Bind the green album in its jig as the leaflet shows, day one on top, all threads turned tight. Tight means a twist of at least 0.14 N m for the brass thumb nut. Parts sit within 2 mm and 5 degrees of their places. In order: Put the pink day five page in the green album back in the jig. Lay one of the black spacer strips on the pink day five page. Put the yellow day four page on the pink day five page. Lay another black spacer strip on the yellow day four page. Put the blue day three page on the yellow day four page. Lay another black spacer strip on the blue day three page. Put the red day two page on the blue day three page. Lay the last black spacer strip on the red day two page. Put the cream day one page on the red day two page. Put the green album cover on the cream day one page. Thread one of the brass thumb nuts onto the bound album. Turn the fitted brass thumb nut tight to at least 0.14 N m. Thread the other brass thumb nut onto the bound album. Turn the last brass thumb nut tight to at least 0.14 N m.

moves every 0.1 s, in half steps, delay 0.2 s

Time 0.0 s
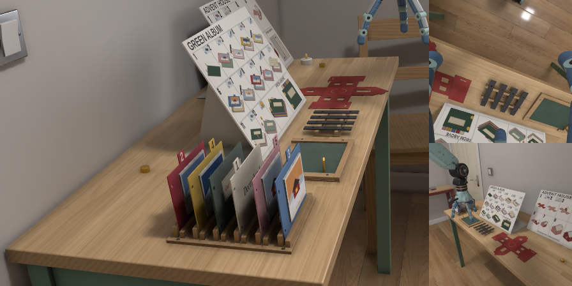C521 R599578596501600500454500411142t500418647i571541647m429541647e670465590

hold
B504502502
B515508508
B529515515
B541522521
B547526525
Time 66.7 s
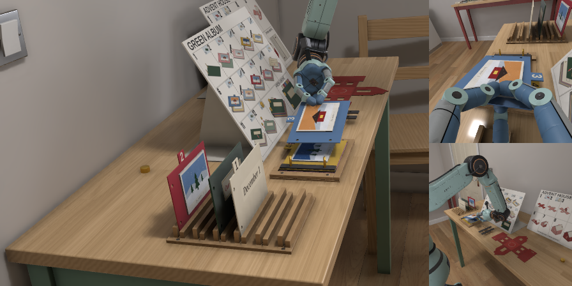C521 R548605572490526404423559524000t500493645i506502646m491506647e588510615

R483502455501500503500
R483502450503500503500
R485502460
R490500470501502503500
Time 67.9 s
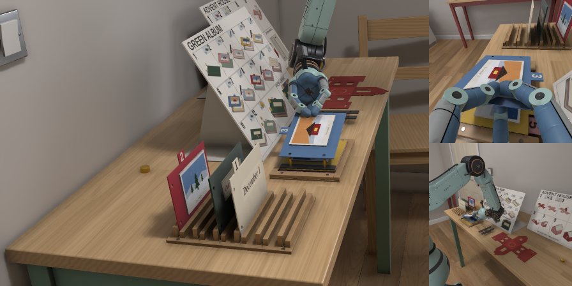C521 R542607559489528405422557526000t500493645i506502646m491506647e584510607

R497514497510500497500
R499508497508500497500
hold
hold
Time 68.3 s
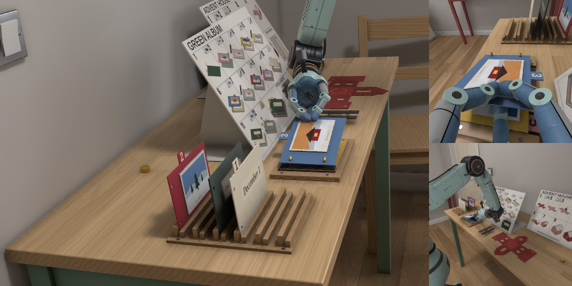C521 R542609558489531406423557528000t500493645i506502646m491506647e584510606

Rt500514492i481491486m521487485
Rt500505498i493497496m508495496
Rt500499500i501500500m499500500
Rt500497500i503501500m497501500
Rt500495499i504502499m496502499
Rt500491500i509506500m493504499
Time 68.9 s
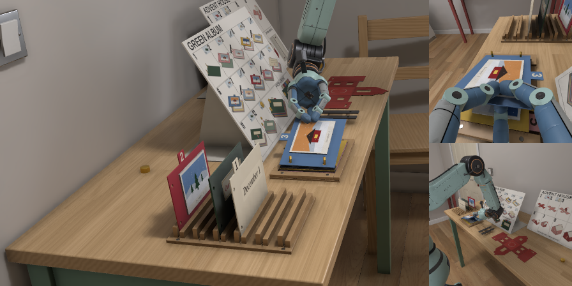C521 R542610558489533406423557529002t500492646i507502646m490507647e584510606

Rt500492501i508507501
R500502500t500494501m496502500
hold
R500500500
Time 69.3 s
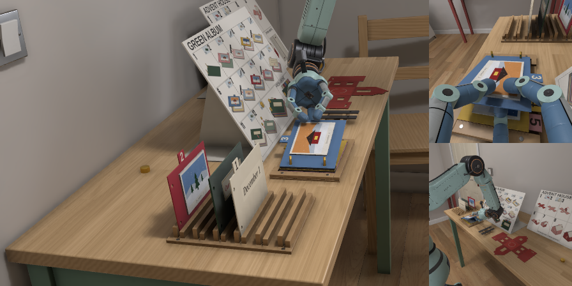C521 R542610558489533406423557529019t500483646i514507646m483510647e584510606

Rt500499500i501501500
hold
R500502500
R500502500504498500500
R499504497511498498500
R500506496520498497500
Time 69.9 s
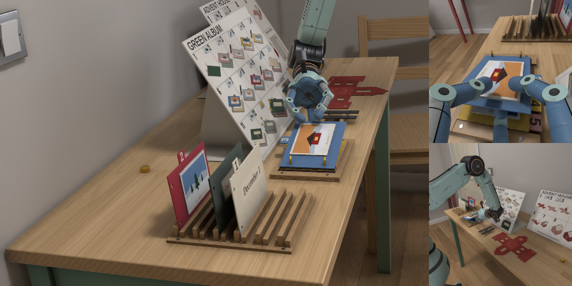C521 R542610558489533406423557529024t500480646i517510647m482511647e584510606

R500508494527496496500
R500508496531496493500
R499510497531498491500
R501510503530500490500
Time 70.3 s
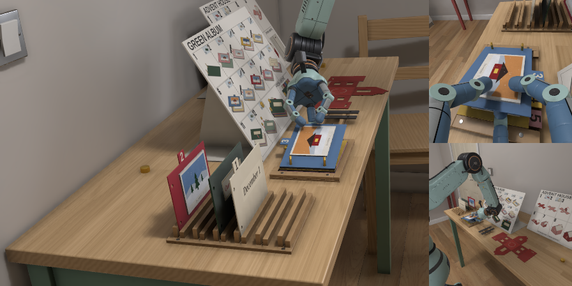C521 R542611558492545411424555535025t500480646i517510647m482511647e586505603

R503508510525502490500
R505506515521500491500
R507502520517500494500
R507500520515500495500
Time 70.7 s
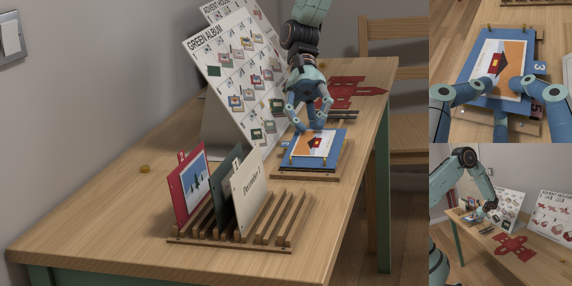C521 R543614558496562422427552544025t500480646i517510647m482511647e589499598

R506500517510500497500
R503500510505500498500m501499500
hold
R500500500
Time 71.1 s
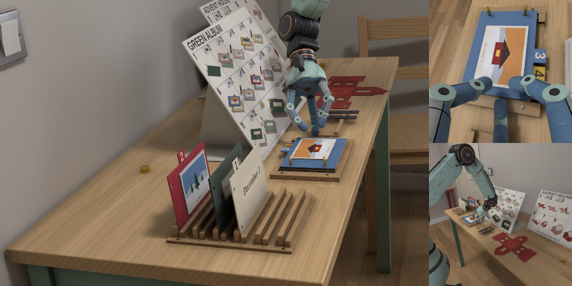C521 R544615563499571430429549551025t500480646i517510647m482511647e591496598

hold
R501498503
R505488510
R510478523500498500500t500496500i503502500m497502500
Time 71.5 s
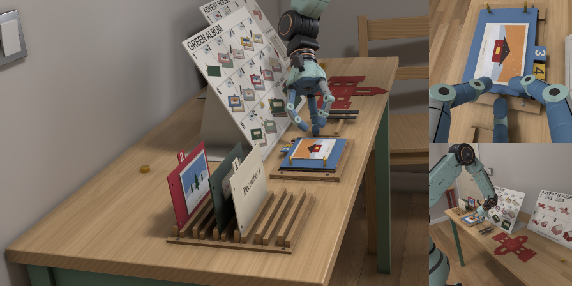C521 R544615563500572431430549551024t500480646i517510647m483510647e591496598

R514474535505494498500
R520476542510486491500t500497500
R526484549516476487500
R529494552522468483500
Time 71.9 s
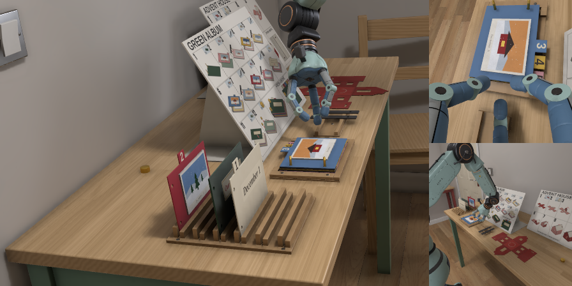C521 R547610569503574432429549550030t500477646i520511647m480511647e594493599

R530500555526464478500
R531502553528462478500
R533502553528462478500
R533504553528464478500
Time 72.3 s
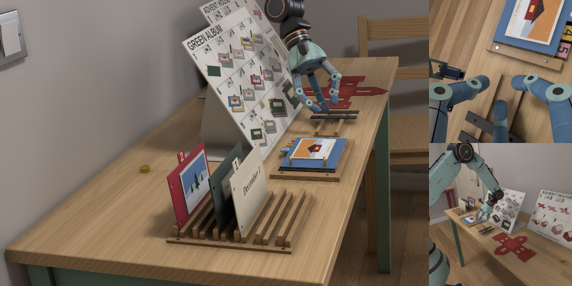C521 R554609581528581448425552541031t500476646i520512647m480512647e594493599

R528510545522468481500
R521516536519474484500
R513522522512482490500
R505524508506492496500
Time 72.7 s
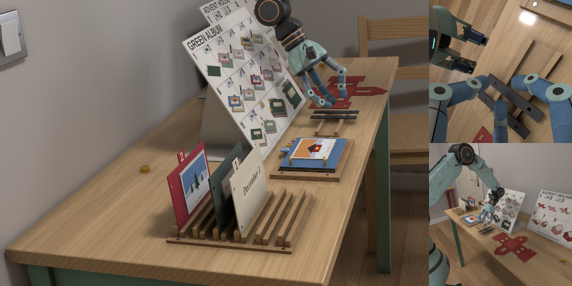C521 R561610593549583473423556531031t500476646i520512647m480512647e591496598

R504516501
hold
hold
hold
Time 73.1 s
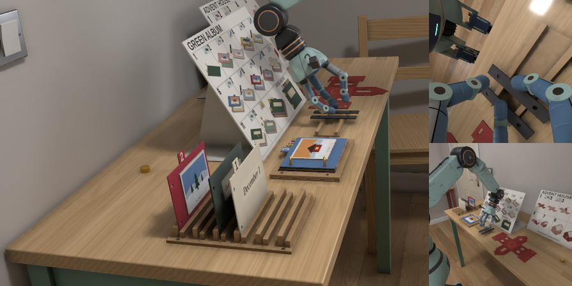C521 R563614595553582479423557529031t500476646i520512647m480512647e588499597

R499504497500498500500
R500508496
R500514496
R501516498
R500516500
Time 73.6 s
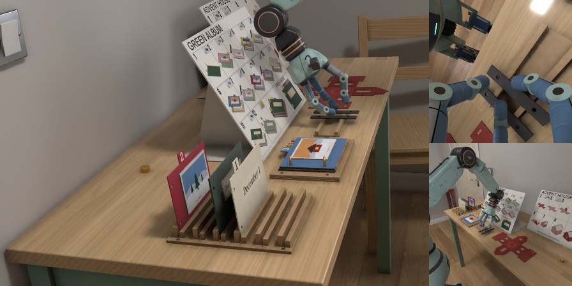C521 R563615595554582480423557528031t500476646i520512647m480512647e588500597

R499512497
R497510492
R495506490
R495502490
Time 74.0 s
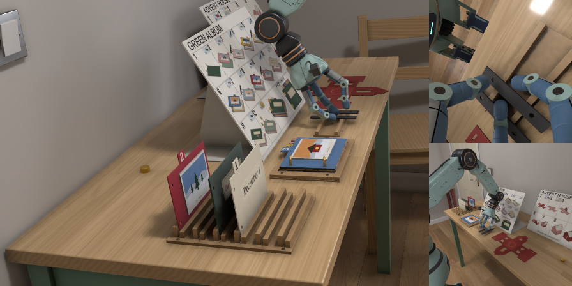C521 R563618594554582480423557528031t500476646i520512647m480512647e587502597

R495502490
R497502492
R499504497
R500508500
